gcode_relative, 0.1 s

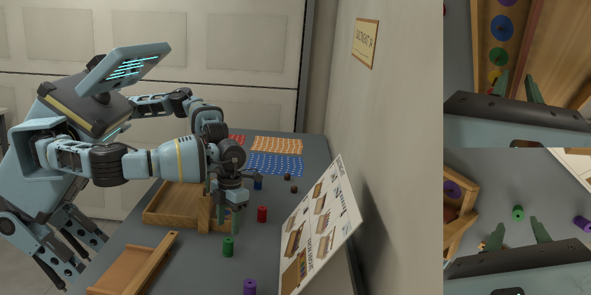R 654 -368 93, 0 0 -100, 71 -70 0, 54. L 570 -67 58, 0 1 -100, -100 1 0, 34. Base. Camera 756 -1381 662, -12 94 -32, 99 13 3

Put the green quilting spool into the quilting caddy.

T1 G91 G1 X0.0 Y0.0 Z-0.9
T2 G91 G1 X-0.1 Y0.0 Z2.4
